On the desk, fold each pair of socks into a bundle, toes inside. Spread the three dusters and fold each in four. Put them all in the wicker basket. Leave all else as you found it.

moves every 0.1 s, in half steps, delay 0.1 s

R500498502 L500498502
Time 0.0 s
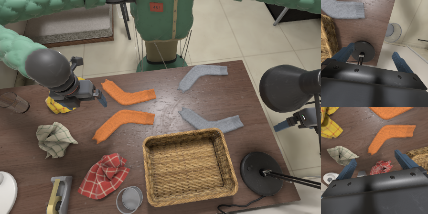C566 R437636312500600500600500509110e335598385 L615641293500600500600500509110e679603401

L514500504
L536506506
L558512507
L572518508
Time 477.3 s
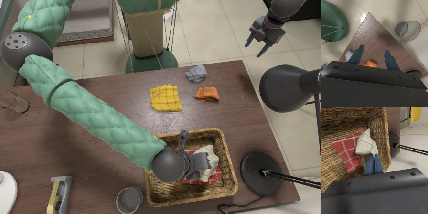C566 R540659265564576509575435510003e403594337 L603646382500600500557500418060e673572486

R462522496500500502500
R464522496500500504500e500512502
R466522496500500504500
R466524494499500508500
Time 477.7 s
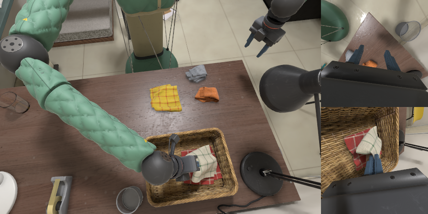C566 R532665264563577509577437510003e399595337 L603646382500600500557500418060e673572486

R466528494498500514500
R468532496496500518500
R472534499496500520500
R476532499498500522500
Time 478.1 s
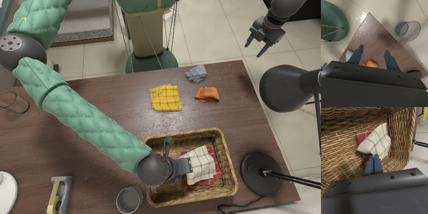C566 R526672263555583507583445511003e400594337 L603646382500600500557500418060e673572486

R482530498498500522500
R488528501498500518500
R492520501496500514500
R492508499
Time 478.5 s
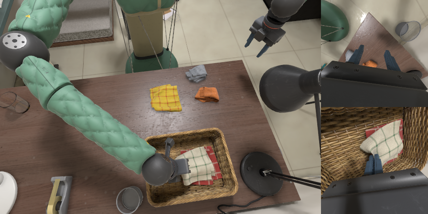C566 R523679263543590506590457512003e404592337 L603646382500600500557500418060e673572486

R496500502
hold
hold
hold
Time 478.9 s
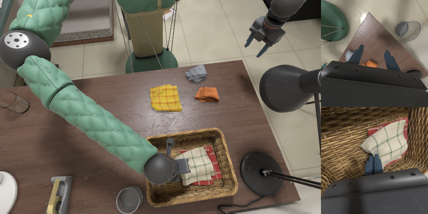C566 R522680262541591505590459512003e405592336 L603646382500600500557500418060e673572486

hold
R498496502500500504510
R498498502499500506500
R500496502499500506500e535496496
R500498502499500508509e537500496
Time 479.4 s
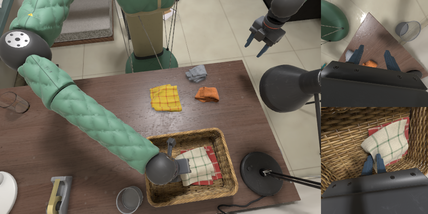C566 R522680262538592505592462512013e407590336 L603646382500600500557500418060e673572486

R500494502499500510500e539496496
R498496502499500510508e537498496
R498492502499500512500e539498496
R498492502498500514503
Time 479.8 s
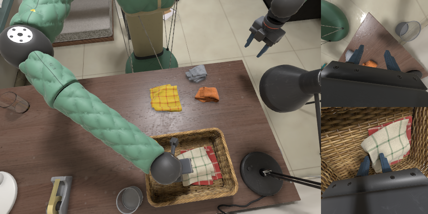C566 R522680262530595504594469513030e411586336 L603646382500600500557500418060e673572486

R498478502496500520500
R494466501495500524500
R498456502497500524500
R498460502498500520500
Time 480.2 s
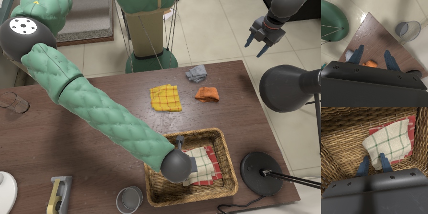C566 R522674262515599502598484513033e418579336 L603646382500600500557500418060e673572486

R498464504498500516500
R498466504498500514500
R498472504499500510500
R500478504497500508500
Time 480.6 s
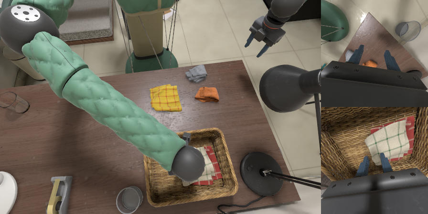C566 R522668263505600501599495513033e422573336 L603646382500600500557500418060e673572486

hold
R500492502
hold
hold
R497476508500500502500
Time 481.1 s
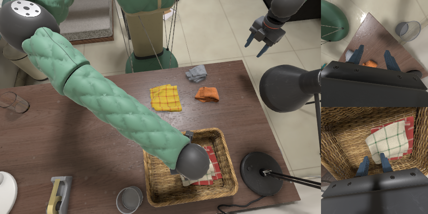C566 R523666263503600500599497513033e423571336 L603646382500600500557500418060e673572486

R494456513500500502503
R491442523500500504500e508474503
R488446535500500504500e502468504
R486454551
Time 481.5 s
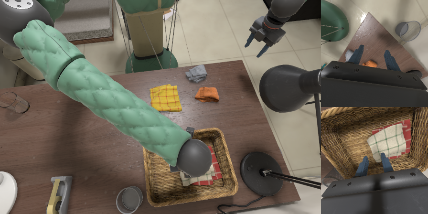C566 R522658266501600500599499513036e421563338 L603646382500600500557500418060e673572486

R478464566
R469476579502502502500
R466480591502502500503e457472509
R465484593e456472511
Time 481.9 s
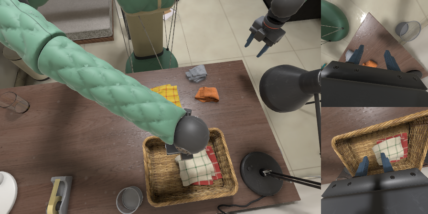C566 R517652281500600500599500513036e409554340 L603646382500600500557500418060e673572486

R465490595
R468496591
R466502587
R464508588e469490509
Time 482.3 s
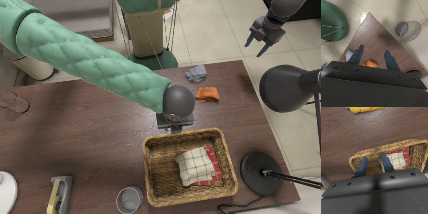C566 R510650300500600499599500512039e397549343 L603646382500600500557500418060e673572486

R466512591
R466514589
R466520585500500500503
R467522581e481500504
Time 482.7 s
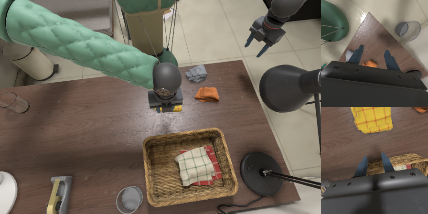C566 R503653319501600499599500512039e389546346 L603646382500600500557500418060e673572486

R469526577e488502503
R472530569e492510499
R475540564e494518495
R478550554502500500500
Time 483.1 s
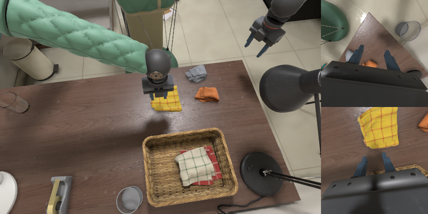C566 R497660334500600499599500512042e385546347 L603646382500600500557500418060e673572486

R481558546
R486554537500500500503
R489542525
R494522513
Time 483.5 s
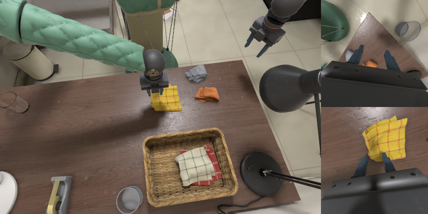C566 R494672343500600500599500512042e385552345 L603646382500600500557500418060e673572485

hold
R498498504
hold
hold
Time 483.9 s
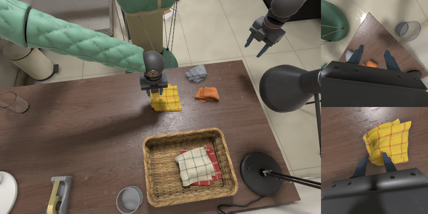C566 R494674344500600500599500512045e385552345 L603646382500600500557500418060e673572486

R498498500
hold
hold
hold
R496502502
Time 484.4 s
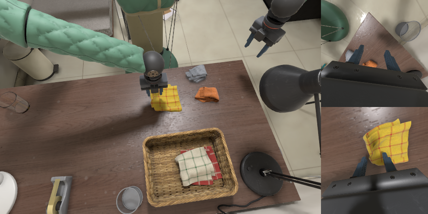C566 R494674344500600500599500512045e385552345 L603646382500600500557500418060e673572486

R494510503e497528494
R494516503e493544491
R492520501e493546491
R492522501e499536492
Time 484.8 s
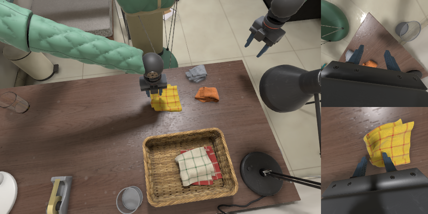C566 R493677344500600500599500512045e383558344 L603646382500600500557500418060e673572485

R494526503
R498526504500500500500
R498526502
R498522500
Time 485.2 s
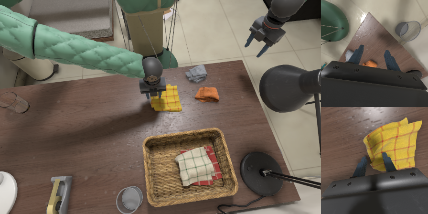C566 R492683344500600500599500512045e384563343 L603646382500600500557500418060e673572486

R498520502
R498518502
R498514502
hold
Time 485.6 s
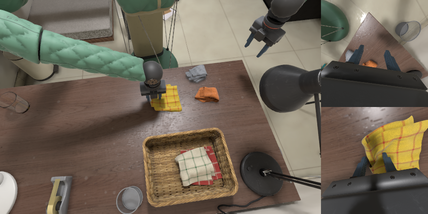C566 R492688344500600500599500512045e385566342 L603646382500600500557500418060e673572486

hold
hold
R500500502500500500493
R504500502500500500486
R506500503
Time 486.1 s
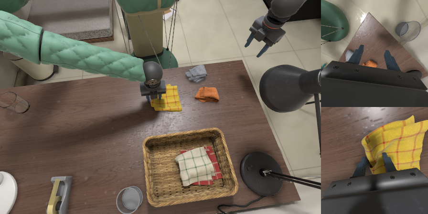C566 R492688344500600500599500512039e385566342 L603646382500600500557500418060e673572486

R506500501500500500493
R506500501
R506500503500500500494
R506500503
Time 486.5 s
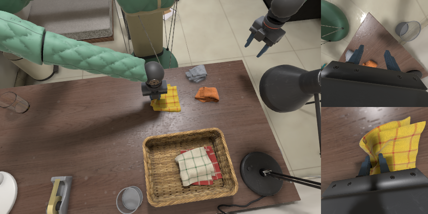C566 R494688344500600500599500512019e386566342 L603646382500600500557500418060e673572485

R506500503500500500493
R506500503
R506500505500500500495
R506500505
